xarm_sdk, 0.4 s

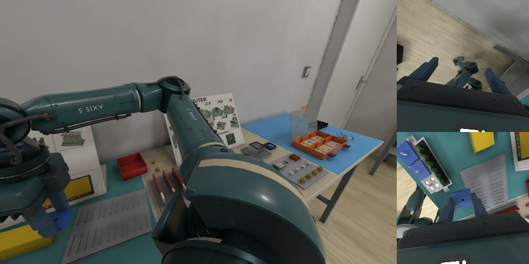R 380 -201 157, 1 0 -100, 51 -86 0, 39. L 141 469 141, 0 0 -100, 87 -50 0, 110. Base. Head -74 26. Camera 54 -89 443, 24 -87 -44, -96 -27 0
right.set_servo_cartesian([379.5, -200.6, 156.6, 179.9, -0.5, 30.6])
right.set_gripper_position(300)
left.set_servo_cartesian([140.8, 468.5, 140.6, -179.8, 0.0, 60.0])
left.set_gripper_position(850)
base.move(0.0, 0.0, 0.0)
head.move(-74.5, 25.9)

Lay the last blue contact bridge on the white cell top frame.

right.set_servo_cartesian([351.8, -131.8, 134.5, 179.7, -0.4, 43.7])
right.set_gripper_position(230)
left.set_servo_cartesian([140.8, 468.6, 140.5, -179.8, 0.0, 60.0])
head.move(-74.4, 25.9)
